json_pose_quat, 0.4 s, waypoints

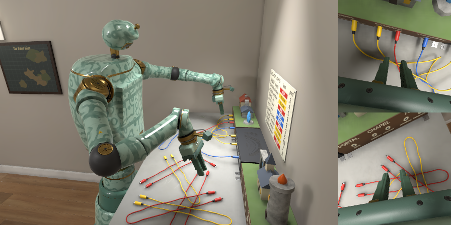R 474 -270 141, 38 -8 -92, -21 -98 0, 23. L 559 413 111, 20 1 -98, -1 -100 -1, 24. Base. Camera 516 -972 641, -20 91 -36, 98 20 -5
{"right": {"position": [0.474, -0.270, 0.141], "rotation": [0.021, 0.975, -0.104, 0.198], "gripper": 0.023}, "left": {"position": [0.559, 0.413, 0.111], "rotation": [0.003, -0.995, 0.006, -0.102], "gripper": 0.024}, "base": [0.000, 0.000, 0.000]}

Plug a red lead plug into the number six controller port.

{"right": {"position": [0.492, -0.144, 0.098], "rotation": [0.050, 0.950, -0.233, 0.203], "gripper": 0.024}, "left": {"position": [0.471, 0.408, 0.159], "rotation": [0.000, -0.986, 0.008, -0.168]}}
